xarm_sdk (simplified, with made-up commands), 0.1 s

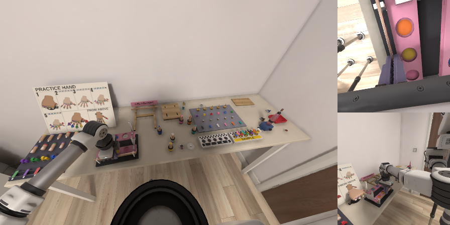R 551 215 51, 0 0 -100, 100 3 0, 3. Base. Head -10 45. Camera 250 -14 626, 70 -12 -71, -17 -98 0
arm.set_servo_cartesian([551.1, 215.4, 51.2, 179.9, -0.2, 91.9])
arm.set_gripper_position(25)
base.move(0.0, 0.0, 0.0)
head.move(-10.0, 44.9)

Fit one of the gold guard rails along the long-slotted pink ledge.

arm.set_servo_cartesian([551.1, 215.4, 46.2, 179.9, -0.2, 91.9])
arm.set_gripper_position(110)
base.move(0.1, -0.2, 0.0)
